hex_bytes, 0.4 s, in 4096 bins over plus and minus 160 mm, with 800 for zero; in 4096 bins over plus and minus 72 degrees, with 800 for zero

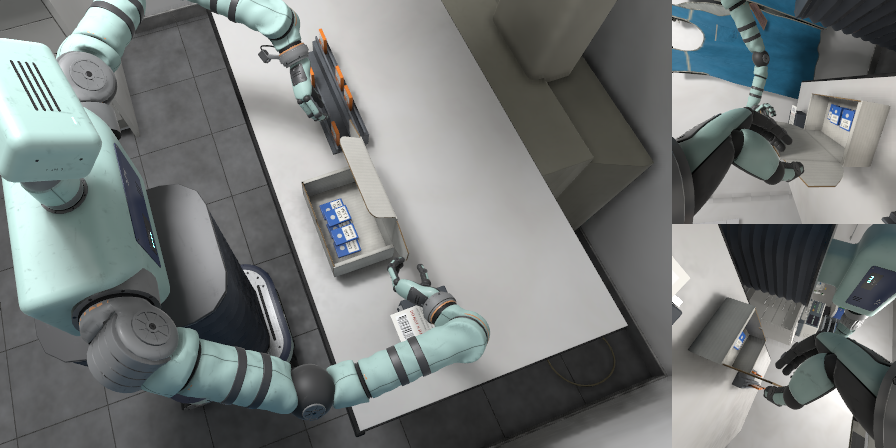R 146 1016 314, 13 53 84, -98 -5 18, 26, tips 13 20 104, 18 59 106, 4 59 105. L -40 975 664, 52 84 -15, -4 20 98, 26, tips 12 -20 104, 18 -59 105, 3 -59 106. Base. Camera 1217, -1 93 37, 100 1 0

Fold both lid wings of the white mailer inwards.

81E7EC85E7BE7D2797AC280080080080080080080080080074797D92C9556D0A1AAD4800800800800800800800800800800800800
